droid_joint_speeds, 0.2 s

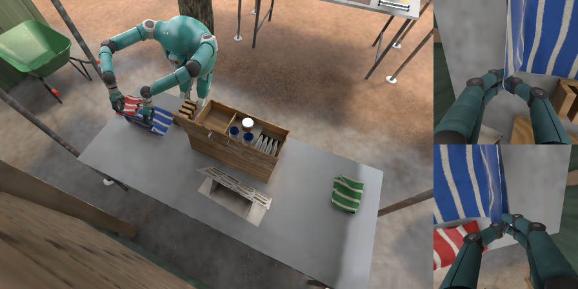R joints 102 55 -72 77 85 -72 46, 661 -160 185, 30 14 -94, 95 -3 30, 0, tips 0 -2 144, 12 1 146, -12 3 147. L joints 121 40 -101 69 -80 62 -127, 661 68 178, 29 -5 -96, -96 1 -29, 0, tips 0 4 146, 12 -2 148, -12 -2 146. Torso joints 425. Base. Camera 1235 861 1382, -43 -23 -87, -42 91 -3

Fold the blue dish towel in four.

[0.01, 0.20, -0.09, 0.59, -0.12, -0.05, 0.42, 1.00, 0.000, 0.000, 0.000, 0.000, 0.000, 0.000, 0.000, 0.000, 0.000, 0.18, 0.19, -0.24, 0.59, -0.01, -0.13, 0.37, 1.00, 0.000, 0.000, 0.000, 0.000, 0.000, 0.000, 0.000, 0.000, 0.000, -0.004, 0.000, 0.000, 0.00]
